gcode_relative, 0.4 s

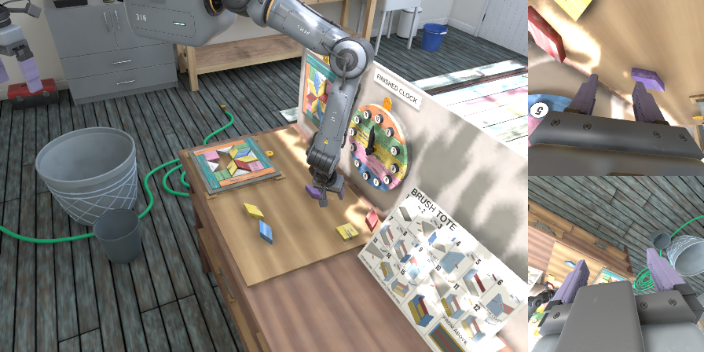R 529 -77 635, 0 0 -100, 0 -100 0, 94. L 4 555 110, -49 10 -86, -4 -99 -9, 55. Base. Camera 1057 757 1034, -71 -31 -63, -41 91 1

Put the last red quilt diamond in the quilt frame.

T2 G91 G1 X26.8 Y103.0 Z-5.4 A0.9 B5.4 C-8.6 S55.2
